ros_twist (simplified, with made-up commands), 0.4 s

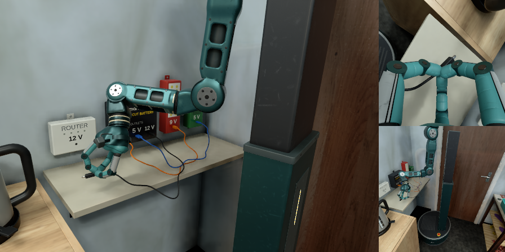R 334 220 66, 28 39 -87, 96 -13 25, 0, tips 0 -9 137, 4 3 134, -9 5 136. Base. Camera -286 631 433, 56 -78 -29, -80 -59 5

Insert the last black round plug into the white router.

twist: {linear: {x: 0.075, y: -0.028, z: 0.035}, angular: {x: 0.05, y: -0.10, z: -0.67}}
gripper: {position: 0.000}
thumb: {thumb_x: 0.000, thumb_y: 0.000, thumb_z: 0.000}
index: {index_x: 0.002, index_y: 0.000, index_z: 0.003}
middle: {middle_x: -0.002, middle_y: 0.001, middle_z: 0.002}
cmd_vel: {linear: {x: 0.000, y: 0.000}, angular: {z: 0.000}}
